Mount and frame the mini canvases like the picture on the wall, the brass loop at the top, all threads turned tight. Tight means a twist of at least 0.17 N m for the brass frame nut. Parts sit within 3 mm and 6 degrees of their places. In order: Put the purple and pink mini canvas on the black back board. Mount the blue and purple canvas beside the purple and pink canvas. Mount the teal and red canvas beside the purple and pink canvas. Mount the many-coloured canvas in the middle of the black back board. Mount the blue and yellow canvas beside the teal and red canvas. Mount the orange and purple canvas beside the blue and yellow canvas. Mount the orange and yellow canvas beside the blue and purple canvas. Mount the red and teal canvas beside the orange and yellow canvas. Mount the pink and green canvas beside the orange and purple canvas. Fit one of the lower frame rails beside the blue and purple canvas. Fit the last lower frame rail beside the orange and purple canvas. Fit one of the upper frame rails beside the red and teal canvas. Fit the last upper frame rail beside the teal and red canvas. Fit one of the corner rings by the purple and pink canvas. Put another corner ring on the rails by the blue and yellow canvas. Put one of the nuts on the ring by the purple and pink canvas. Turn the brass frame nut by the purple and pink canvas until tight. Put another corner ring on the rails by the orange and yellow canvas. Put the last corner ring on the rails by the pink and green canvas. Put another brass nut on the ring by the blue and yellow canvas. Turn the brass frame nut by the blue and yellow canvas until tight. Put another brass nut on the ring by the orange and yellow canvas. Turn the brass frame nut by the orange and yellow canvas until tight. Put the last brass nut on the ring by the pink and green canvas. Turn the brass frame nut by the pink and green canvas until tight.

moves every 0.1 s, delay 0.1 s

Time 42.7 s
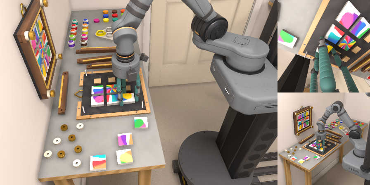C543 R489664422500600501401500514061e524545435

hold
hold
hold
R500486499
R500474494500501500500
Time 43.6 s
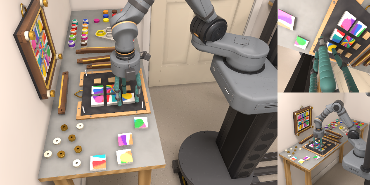C543 R489655407500600501404500529064e528541427

R501500446499515500500e496509468
R501500445499516501500e497510467
R501500445500516500500
R501503448500515500500
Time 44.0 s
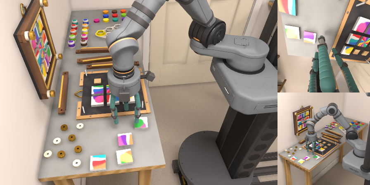C543 R489655380500600502415499553067e526545412

R500512463499511500500
R500520480499506501500
R500515493
R500505498
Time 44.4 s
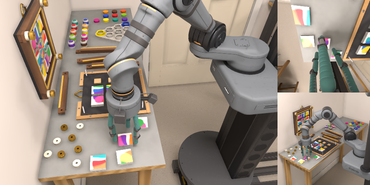C543 R490661372500600501420499560067e524550402

hold
hold
hold
hold
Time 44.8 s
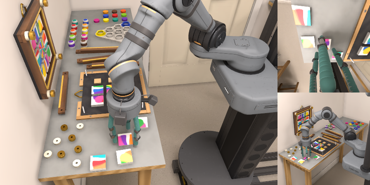C543 R489661372500600501420499560067e524550403

R500504501
R499509501
R499512501
R499511500
